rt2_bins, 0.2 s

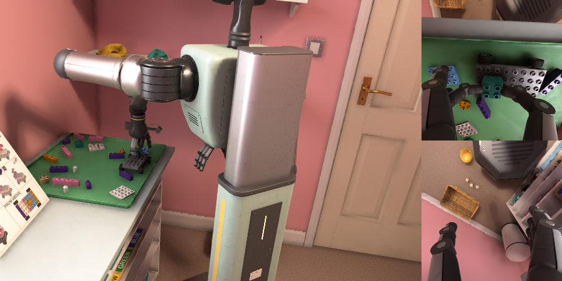R 348 -157 8, 0 0 -100, 0 100 0, 126, tips 0 -75 145, 23 74 147, 0 74 147, -23 74 147. L 468 142 51, 3 -3 -100, -75 65 -4, 25, tips 0 23 129, 23 -82 144, 0 -21 130, -23 -82 144. Base. Camera -818 646 716, 76 -51 -39, -52 -85 9

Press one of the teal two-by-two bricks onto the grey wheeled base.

0 128 128 128 128 128 128 0 128 128 128 128 128 128 128 128 128 128 128 128 128 127 126 130 128 128 233 128 128 128 128 128 128 128 128 128 128 128 128 128 128 128
